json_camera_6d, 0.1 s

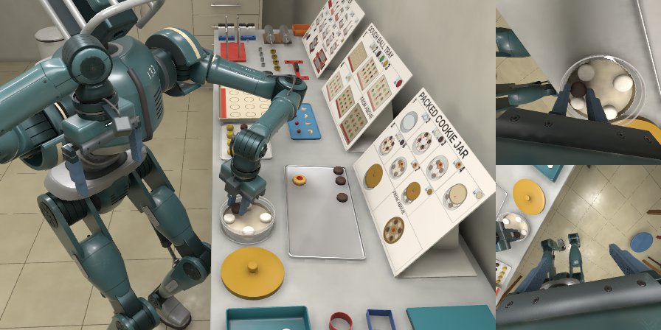R -240 10 796, -1 80 60, -60 48 -64, 110. L -27 104 1151, -15 71 69, 72 55 -41, 29. Base. Camera 821, 1 -80 -60
{"right": {"position": [-0.240, 0.010, 0.796], "rotation": [0.801, 0.370, -0.471, -0.599, 0.475, -0.645], "gripper": 0.110}, "left": {"position": [-0.027, 0.104, 1.151], "rotation": [0.674, -0.438, 0.595, 0.724, 0.553, -0.412], "gripper": 0.029}, "base": [0.000, 0.000, 0.000]}

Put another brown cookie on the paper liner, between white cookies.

{"right": {"position": [-0.240, 0.010, 0.796], "rotation": [0.801, 0.370, -0.471, -0.599, 0.475, -0.645], "gripper": 0.110}, "left": {"position": [-0.027, 0.109, 1.156], "rotation": [0.674, -0.441, 0.593, 0.725, 0.551, -0.414], "gripper": 0.039}, "base": [0.000, 0.000, 0.000]}
